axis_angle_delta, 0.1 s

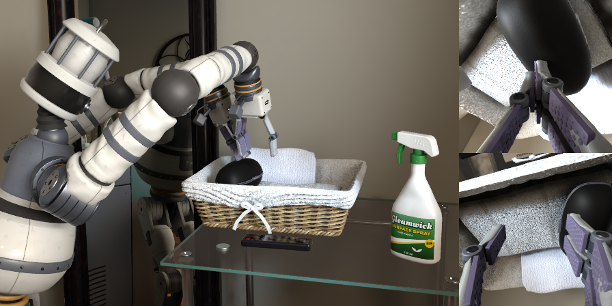R 505 -181 1039, 24 13 -96, -48 88 0, 68. L 521 -76 1009, 31 -21 -93, 4 98 -21, 0. Camera -214 -1315 1313, 48 85 -21, 87 -50 -3

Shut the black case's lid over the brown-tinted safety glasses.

right position: -1.8 -1.3 1.4; rotation: -0.40 0.92 0.07 0.8; gripper: 7.1
left position: 0.2 -0.2 -0.4; rotation: -0.43 -0.73 0.54 0.2
